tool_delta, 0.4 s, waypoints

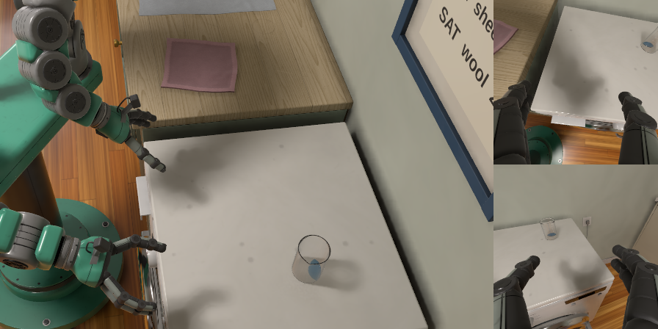R -82 1019 504, 94 34 -7, -8 0 -100, 109, tips 0 -64 146, 12 62 147, -12 62 147. L -115 1057 859, 70 70 15, 28 -7 -96, 126, tips 0 75 145, 12 -74 147, -12 -74 147. Camera 2031, 7 79 61, 100 -9 0

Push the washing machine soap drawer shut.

done
